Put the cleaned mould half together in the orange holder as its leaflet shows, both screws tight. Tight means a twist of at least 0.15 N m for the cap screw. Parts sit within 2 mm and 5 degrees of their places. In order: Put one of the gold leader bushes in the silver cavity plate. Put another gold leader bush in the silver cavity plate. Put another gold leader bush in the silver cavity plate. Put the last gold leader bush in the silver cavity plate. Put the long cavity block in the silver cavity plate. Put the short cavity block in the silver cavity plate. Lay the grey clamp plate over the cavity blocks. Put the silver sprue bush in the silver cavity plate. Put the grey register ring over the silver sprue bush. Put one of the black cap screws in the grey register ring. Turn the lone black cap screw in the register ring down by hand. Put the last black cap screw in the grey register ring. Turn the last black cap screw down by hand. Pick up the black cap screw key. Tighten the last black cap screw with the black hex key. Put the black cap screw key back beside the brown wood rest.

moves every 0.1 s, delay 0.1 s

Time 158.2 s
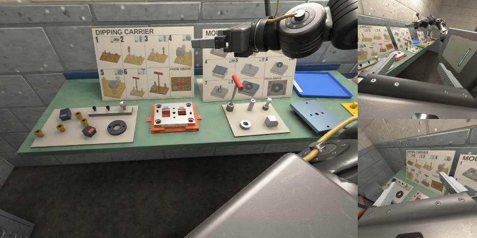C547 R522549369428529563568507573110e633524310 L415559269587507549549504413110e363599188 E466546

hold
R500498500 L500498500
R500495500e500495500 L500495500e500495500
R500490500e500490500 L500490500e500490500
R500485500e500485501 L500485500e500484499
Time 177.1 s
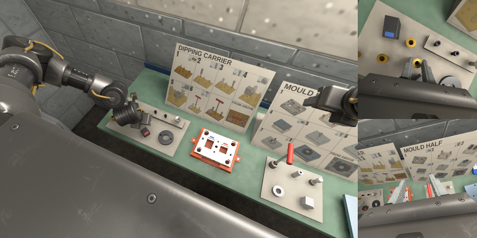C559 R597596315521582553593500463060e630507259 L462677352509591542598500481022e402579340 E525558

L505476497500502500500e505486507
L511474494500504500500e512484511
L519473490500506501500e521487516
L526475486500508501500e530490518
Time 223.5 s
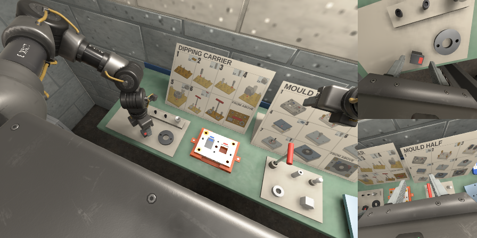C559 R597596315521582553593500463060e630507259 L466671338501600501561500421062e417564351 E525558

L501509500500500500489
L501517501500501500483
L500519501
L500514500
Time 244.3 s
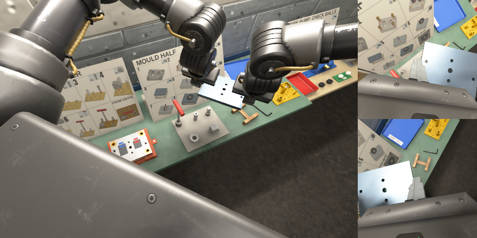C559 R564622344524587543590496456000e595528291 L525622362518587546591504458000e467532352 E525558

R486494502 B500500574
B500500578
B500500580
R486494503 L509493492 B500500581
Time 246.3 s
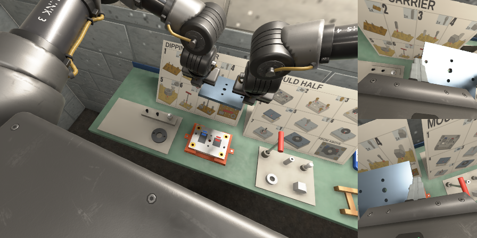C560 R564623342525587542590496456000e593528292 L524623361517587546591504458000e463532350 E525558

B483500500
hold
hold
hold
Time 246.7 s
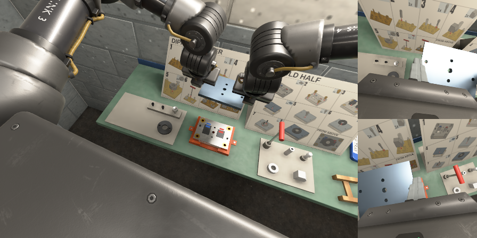C559 R565621344525586544590496456000e595529297 L525621363518586547591504458000e466533355 E525558

hold
hold
hold
hold
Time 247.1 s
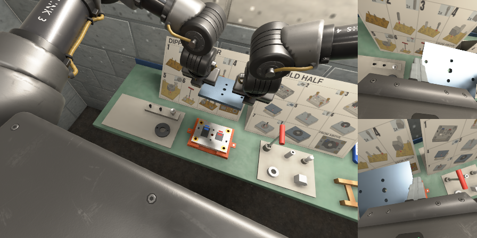C559 R564623342525587542590496456000e592528291 L524622361517587546591504458000e463532349 E525558

hold
R489496506
hold
hold
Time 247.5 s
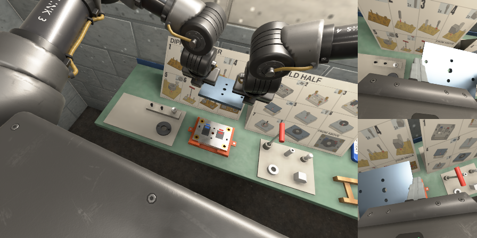C559 R564622344525587543590496456000e593529294 L525622362518587546591504458000e465532352 E525558

hold
hold
hold
hold
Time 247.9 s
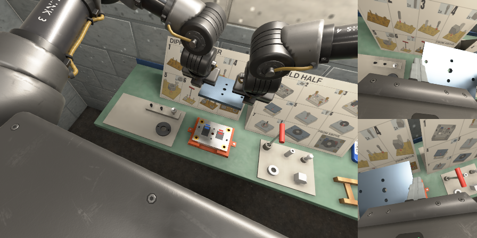C559 R564622344525587543590496456000e594529294 L525622362518587546591504458000e465533352 E525558

hold
R488502502 L511501492
R486507498 L509507487
R485514494503498504500 L508514482499500496500
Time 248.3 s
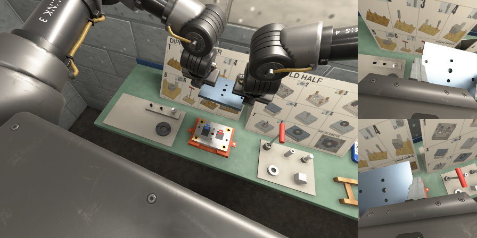C559 R564624343525587543590496456000e593529293 L525624361518587546591504458000e464533351 E525558

R486518493503497504500 L508518481
R487525491 L509525478499500495500
R486530490502497503500 L509529478499500495500
R485533489502497503500 L508532477499499496500
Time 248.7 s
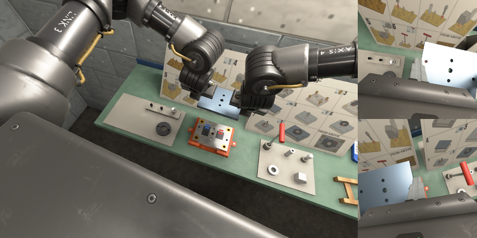C559 R564634339524587544591496458000e594536295 L524635357517587547592503460000e468541353 E525558

R485532489502497504500 L507531477
R485530489502497504500 L508530477499499496500
R485530489502497504500e498525501 L508530477e513526495
R486529490502497504500e498522501 L509528478499500495500
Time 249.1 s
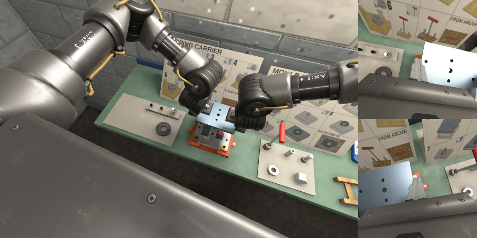C559 R563650334523587544592496461000e594549296 L523650350515587547593504463000e474554351 E525558

R486526492 L509525481499500495500
R485523494502498504500 L509522484
R485518497e502522497 L509518487500500496500
R486514499e506523495 L510514489
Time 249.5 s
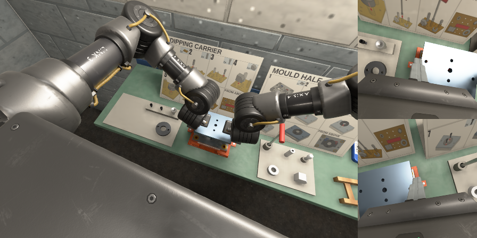C559 R562663330522587545593496463000e593559296 L522663345515587547593504465000e477565349 E525558

R487510500e506519495 L511510491
R487507501 L512506493
R487504502 L511503493
R486500503 L511500494
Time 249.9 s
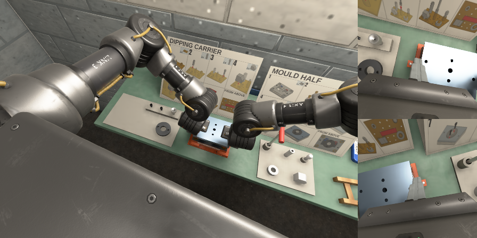C559 R562670329522587545593496463000e594568294 L521670345514587548594504465000e478571348 E525558

R486498503 L511498494
hold
R487495502 L511494493
hold
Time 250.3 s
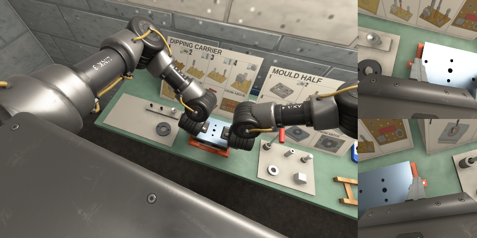C559 R562671329522587545593496463000e595569294 L522671344514587548594504465000e478572347 E525558

hold
hold
R485494500504499504500 L509494491501501496500
R484494498505499504500 L508493489502501495500
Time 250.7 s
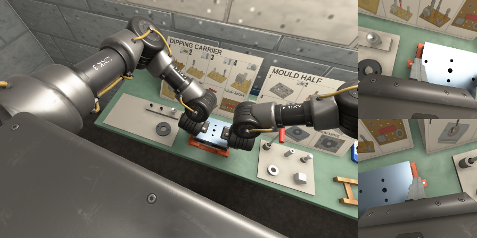C559 R562671329521587545593496463000e595569294 L521671344514587548594504465000e478572347 E525558

R485494498 L509493489
R486494500503499504500
L511494494500501496500
hold
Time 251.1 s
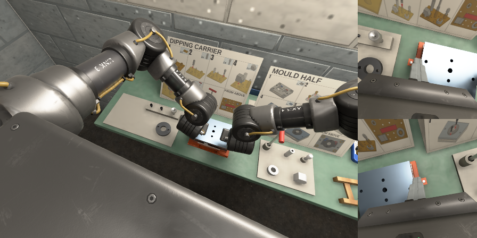C559 R562671328521585548593498463000e595570294 L521670343515585550594504465000e479573347 E525558

hold
hold
hold
R487497502 L511496494
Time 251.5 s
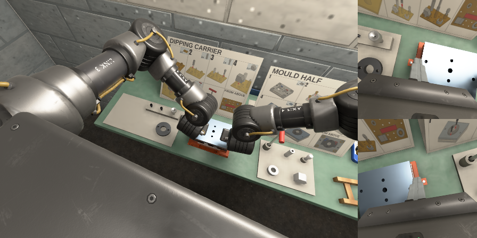C559 R562671328521585548593498463000e595570294 L521671343514585550594504465000e479573346 E525558

R487501503 L511499494500501496500
R487502503 L511502494
R487502503e502509497 L511502494
R487501502e504512495 L511501494
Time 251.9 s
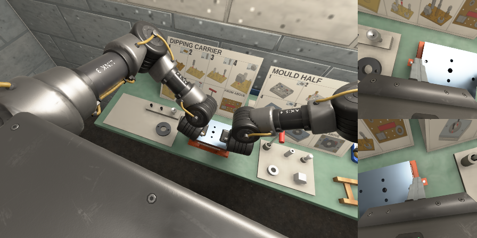C559 R562673328521585548593498463000e595572293 L521673343514585550594505466000e480574346 E525558

R487501502e505511495 L511501494
hold
R487500503502499504500
hold
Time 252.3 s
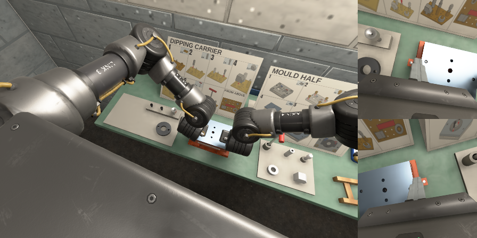C559 R562674329521585548593498463000e597576293 L521674344514585551594505466000e479576347 E525558

hold
R492500501 L506499496
R497500499 L502499497
R502500497 L497499499
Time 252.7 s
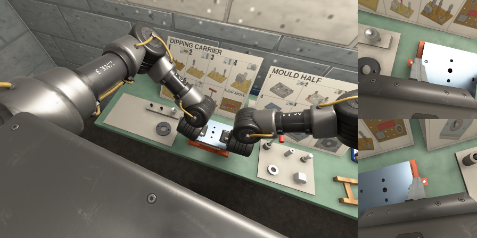C559 R562674329520585549593499463000e597575292 L521674344516585551594503465000e479576347 E525558

R506500495 L493499500e484502505
L493499501
hold
R501499500
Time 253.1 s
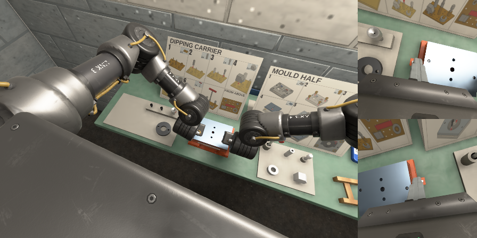C559 R563674328518585550593501464000e601575291 L519674344518585550594501465000e474576348 E525558

hold
hold
hold
hold
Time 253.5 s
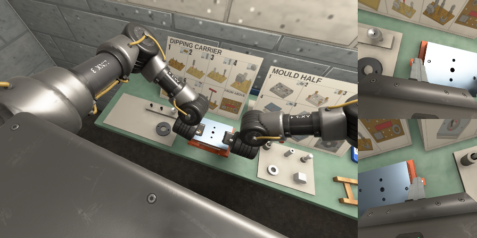C559 R563674327518585550593501464000e601575290 L519674344518585550594501465000e474576348 E525558

R499499499
L500499500
hold
R500500500
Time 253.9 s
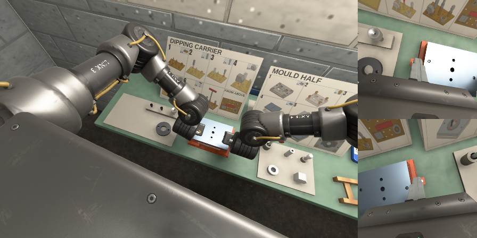C559 R563674327518585550593501464000e601575290 L519673344518585550594501465000e474576348 E525558

hold
R500495500 L499496501
R500487500 L497489502
R500477500 L493484506500501500511
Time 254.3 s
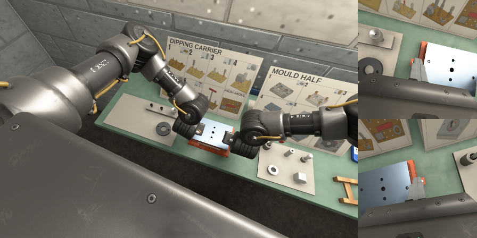C559 R563672327518585550593501464000e601575291 L518672344518585550594501465000e474576348 E525558

R500468500 L488482510499502500500
R501459499 L482481516498503500526
R502452499e500461505 L476481522498503500500
R505448498500500499510e501453505 L472485526498504501518
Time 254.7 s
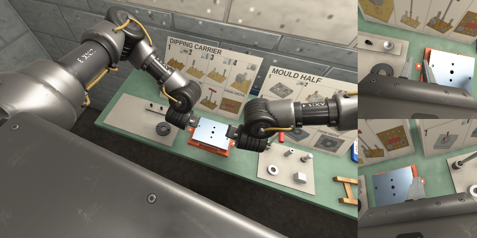C559 R564658327517585550593502464000e603566292 L513665350519586548592501462026e465569352 E525558

R508447497500500499507e500444502 L471492526498504501500
R514448495501501499513e504443497 L473497524498504500511e445495502
R519450493e511446490 L478501520
R524452491500500499522e517449483 L484504514499502500503
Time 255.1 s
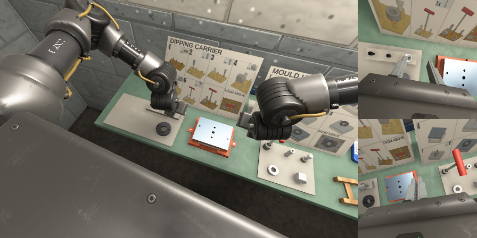C559 R568635325518584551593501464005e604543292 L501661360521587545590500457051e444562355 E525558

R529453490501500499500e523452477 L491505509
R533456488501501499513 L496505505
R534458488501501499500 L499504501
R533461488501500499511
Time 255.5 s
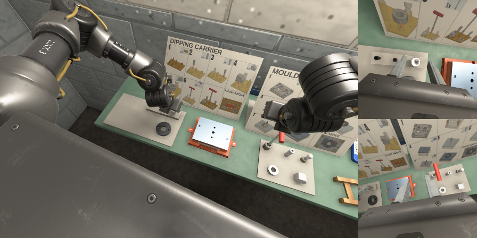C559 R580616321520583552593501463039e614524283 L497664364521587544590500456054e435563355 E525558

R531462488
R526468490501501500507
R522473492501501499500
R517480494500500499503
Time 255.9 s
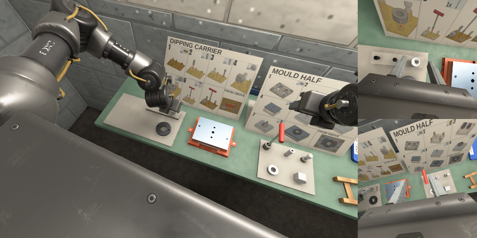C559 R592601316520582553593501463057e627513267 L497664364521587544590500456054e435564355 E525558

R511487496
R506493498500500500500
R503496500
Re498496498
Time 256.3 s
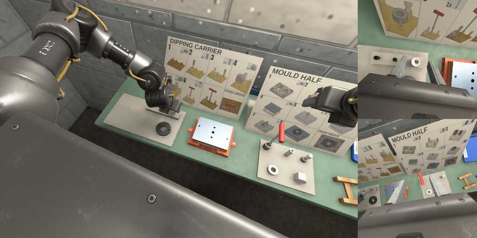C559 R597596315521582553593500463060e632510259 L497664364521587544590500456054e435564355 E525558

hold
hold
hold
hold
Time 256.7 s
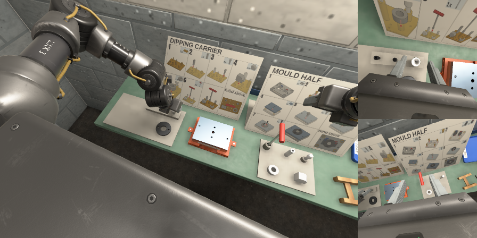C559 R597595315521582553593500463060e631509259 L497664364522587544590500456054e435564355 E525558

L500509501500501500487
L499517502500501500482e494516497
L499519502e494519496
L499514501e497513497
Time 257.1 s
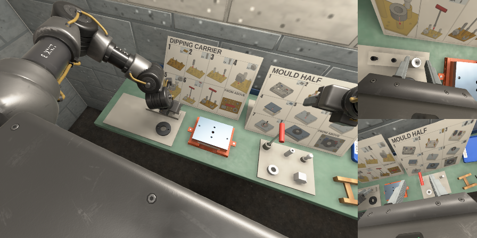C559 R597596315521582553593500463060e631509259 L497668364522587544589500455036e434567354 E525558

L499508500e499505499
hold
R501500499 L501500499
L501500499499500500479
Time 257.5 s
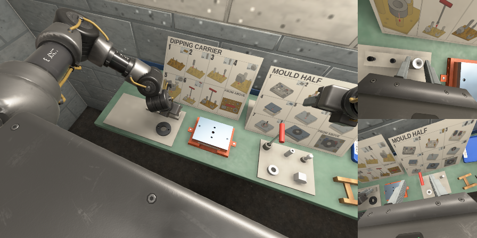C559 R597596315521582553593500463060e631509259 L497671364522587544589500455036e434570353 E525558

hold
L499500500500500500500
L499500500
hold
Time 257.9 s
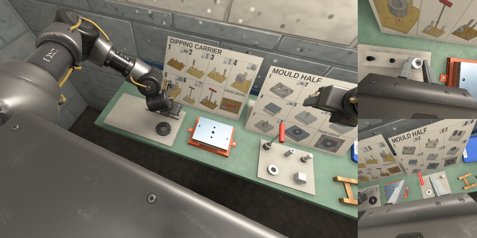C559 R597596315521582553593500463060e631509259 L497671364522588543589500455026e434570353 E525558

hold
hold
hold
hold
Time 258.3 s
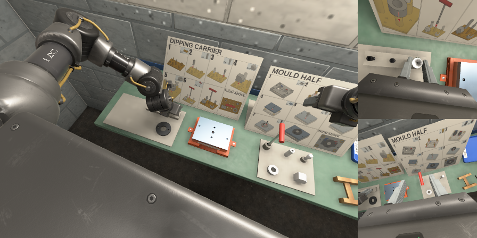C559 R597596315521582553593500463060e631509259 L497671364522588543589500455026e434570353 E525558

hold
L499495500
L499489500
L501481499
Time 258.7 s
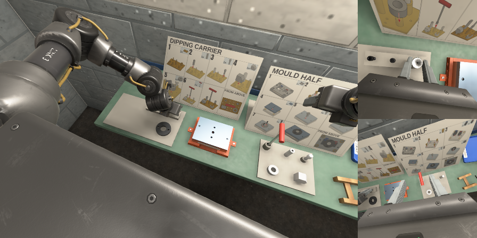C559 R597596315521582553593500463060e631509259 L497670364522588543589500455026e433570353 E525558

L504475497500501500500
L511472493500504500500
L518473488500505500500
L529477482500508500500
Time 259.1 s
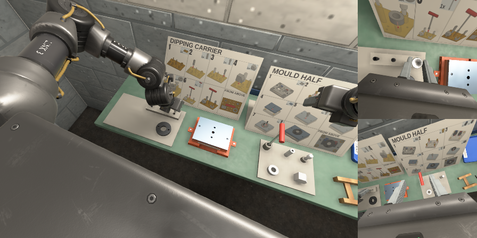C559 R597596315521582553593500463060e632509259 L500660362524588542588500452026e434564354 E525558

L536482478500510500500e535488503
L542490473500512501500e543493502
L546495469500513501500e547500498
L547499469500513500500e545503496
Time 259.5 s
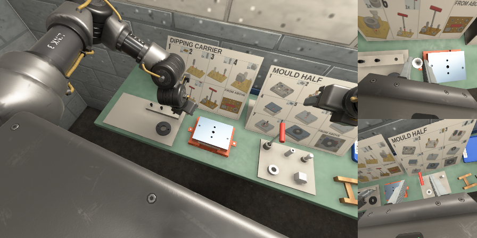C559 R597595315521582553593500463060e631509258 L516653352529588538579500439026e447559356 E525558

L546501469500513499500e543505493
L540503473500512499500e535506493
L535506476500510500500
L526508483500507500500
